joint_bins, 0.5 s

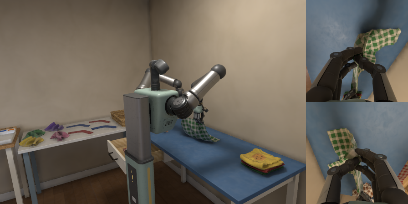R joints 127 12 -119 111 -57 19 9, 484 -20 1039, 12 3 -99, -99 2 -12, 0, tips 0 -3 141, 23 4 144, 0 14 148, -23 0 142. L joints 130 36 -125 122 -62 15 -8, 483 174 1039, 12 -3 -99, 99 1 12, 0, tips 0 3 142, 23 3 142, 0 -15 148, -23 -4 145. Torso joints 752. Base. Camera -759 -1099 1559, 57 80 -21, 81 -59 -5

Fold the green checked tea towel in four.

110 126 124 141 137 123 140 0 128 128 128 128 128 128 128 128 128 128 128 128 109 130 124 142 133 122 137 0 128 128 128 128 128 128 128 128 128 128 128 128 128 128 128 128
